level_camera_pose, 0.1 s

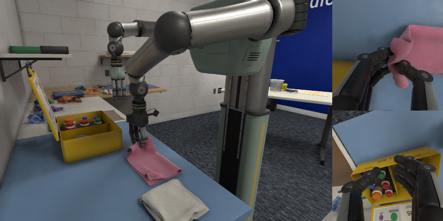R -246 196 955, -1 100 -1, 36 0 -93, 26, tips 0 -23 145, 23 21 147, 0 21 146, -23 21 147. L -113 355 739, -2 100 3, 53 4 -85, 4, tips 0 19 143, 23 8 143, 0 -3 147, -23 4 144. Base. Camera 412, 0 28 96, 100 -1 0
R438549489499600499536500407026t500500500i500500500m500500500r500500500 L472589435498600503553504415004t500500500i500500500m500500500r500500500 B500500500

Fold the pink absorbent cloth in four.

L474584431495600508553509416000t500484494i500502499m500513494r500505497
